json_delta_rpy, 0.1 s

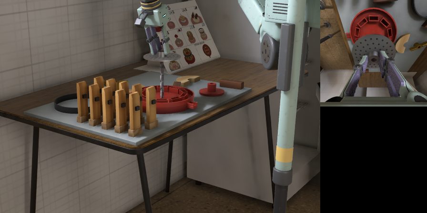R 614 131 208, 7 -32 -95, 98 21 1, 30. Camera -679 1269 554, 72 -63 -30, -66 -75 -1

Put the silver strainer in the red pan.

{"arm": {"position": {"x": -0.7, "y": 0.4, "z": -4.5}, "grip": 0.18}}
